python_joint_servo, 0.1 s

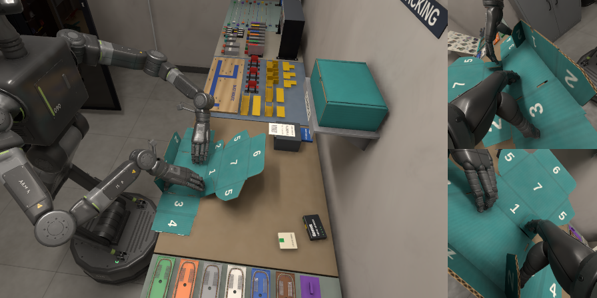R joints 40 32 -63 105 17 -69 53, 480 -88 876, 9 2 -100, 97 21 9, 96, tips 11 -23 117, 21 116 119, 4 116 120, -12 117 116, -28 113 96. L joints 61 33 -76 70 104 -59 -68, 495 119 859, 1 -2 -100, 1 100 -2, 96, tips 17 23 118, 21 -116 119, 4 -115 120, -12 -116 116, -28 -113 96. Torso joints 371. Base. Camera 685 -680 1733, -7 69 -72, 99 12 2
right.servo_j([0.707, 0.562, -1.093, 1.839, 0.304, -1.206, 0.922])
right.gripper.move(0.096)
right.move_thumb(0.011, -0.023, 0.117)
right.move_index(0.021, 0.116, 0.119)
right.move_middle(0.004, 0.116, 0.120)
right.move_ring(-0.012, 0.117, 0.116)
right.move_little(-0.028, 0.113, 0.096)
left.servo_j([1.061, 0.582, -1.334, 1.227, 1.810, -1.033, -1.183])
left.gripper.move(0.096)
left.move_thumb(0.017, 0.023, 0.118)
left.move_index(0.021, -0.116, 0.119)
left.move_middle(0.004, -0.115, 0.120)
left.move_ring(-0.012, -0.116, 0.116)
left.move_little(-0.028, -0.113, 0.096)
torso.move(0.371)
base.move(0.000, 0.000, 0.000)

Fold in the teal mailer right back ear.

right.servo_j([0.680, 0.469, -1.085, 1.828, 0.178, -1.356, 1.065])
right.move_thumb(0.016, -0.022, 0.117)
right.move_index(0.022, 0.117, 0.118)
right.move_little(-0.028, 0.114, 0.096)
left.servo_j([1.052, 0.567, -1.353, 1.204, 1.794, -1.035, -1.183])
left.move_thumb(0.018, 0.017, 0.120)
left.move_middle(0.004, -0.113, 0.122)
